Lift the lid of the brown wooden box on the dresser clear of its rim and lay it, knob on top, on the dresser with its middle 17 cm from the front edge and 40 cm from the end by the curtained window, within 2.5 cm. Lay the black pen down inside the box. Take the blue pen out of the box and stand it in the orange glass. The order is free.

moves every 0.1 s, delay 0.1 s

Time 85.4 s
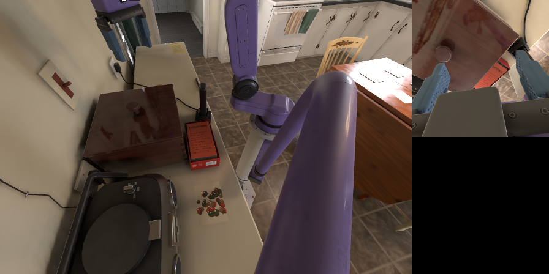C554 R447551365500600500550500587094e514504362

hold
R500501497501501501500
R500503492502502503500
R499507486504504506500
R499509481506507508500
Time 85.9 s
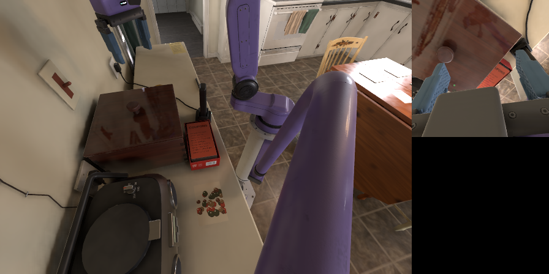C554 R447552362497600502552500585094e515503362

R499511476508508509500
R499512474508509510500
R498513472508509510500
R498514471509509510500
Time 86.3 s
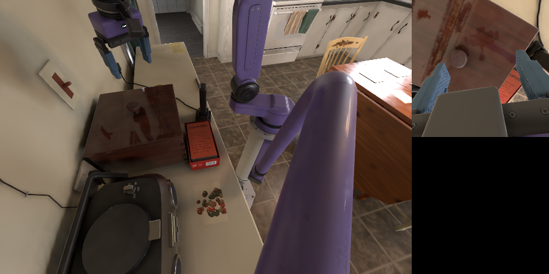C554 R446557352484597515563499578094e522502356

R497517470508508510500
R496518471506507509500
R497517476504505506500
R497514484502503503500
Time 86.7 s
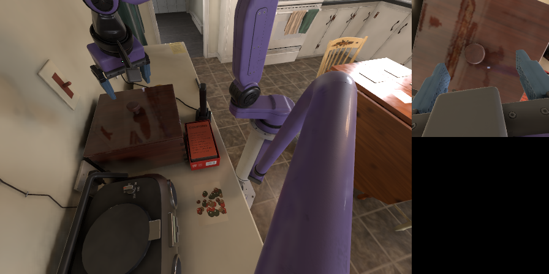C554 R445564339473592528571500570094e523502349

R497508492
R499503497
hold
R500500500
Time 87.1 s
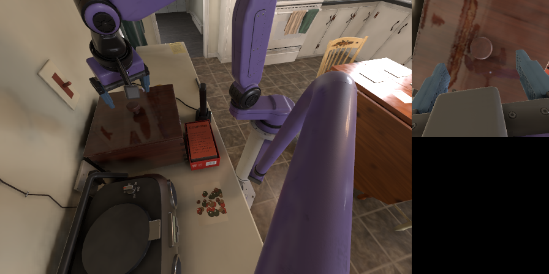C554 R444567336472591530573500569094e521502346

hold
R499504502
R497511504
R494520507
R493527509
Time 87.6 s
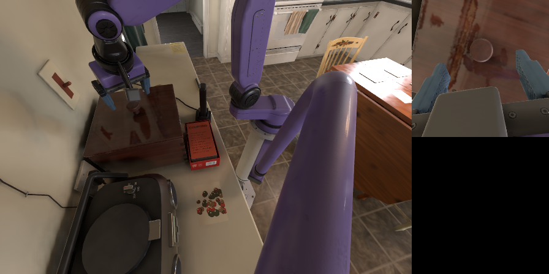C554 R443571337472591529573500569094e520502346

R493526509
R494521507
R495516505
R496513504
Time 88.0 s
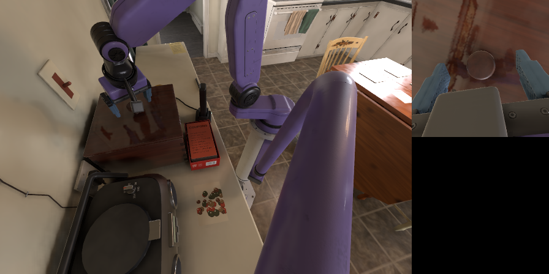C554 R440581340472591529573500569094e515503345

R498508503
hold
hold
R500500499500500500460
R500500499500500500460
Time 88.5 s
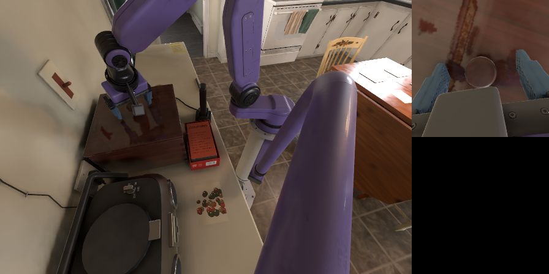C554 R440584341472591529573500569094e513504345

R500500500500500500460
R500500500500500500460
R500500500500500500460
R500500500500500500460
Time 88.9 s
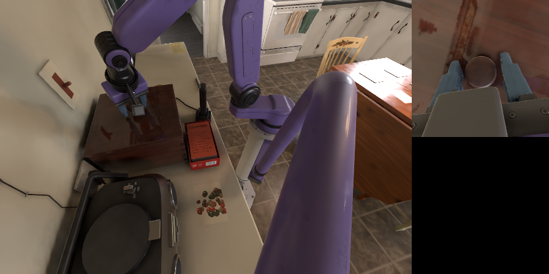C554 R440584341472591529573500569054e513504345

R500500500500500500460
R500500500500500500490
R500500500500500500490
R500500500500500500490
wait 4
R500489501
R499479504
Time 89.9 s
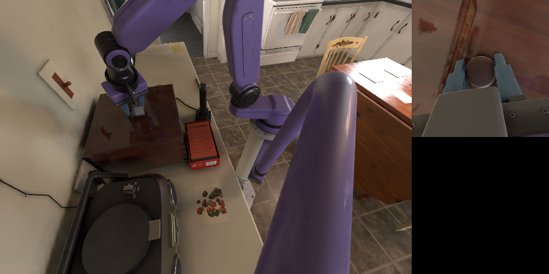C554 R440584341472591529573500569039e513504345

R498472516
R499472529
R499481543
R499492551
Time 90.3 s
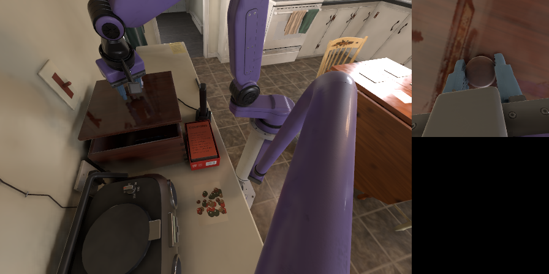C554 R439573350472592529572500569039e517503349

R499498555
R499499555
R498499555
R498498555
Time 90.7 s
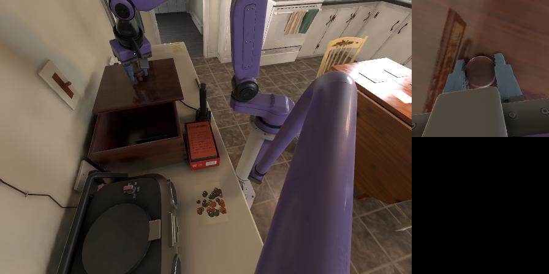C554 R438573374472592529572500569039e519502358

R499499555
R499501554
R499503554
R498505554
